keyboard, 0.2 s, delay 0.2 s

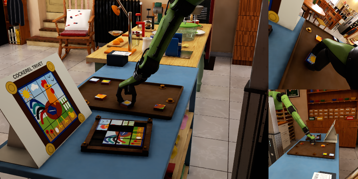R -29 582 1302, 0 100 0, -84 0 54, 40, tips 15 18 124, 24 75 125, 6 72 125, -10 40 62. Base. Camera 605, 0 37 93, 100 -1 0

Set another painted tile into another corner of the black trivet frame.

> a7 r29 s9 e1 j2 x15
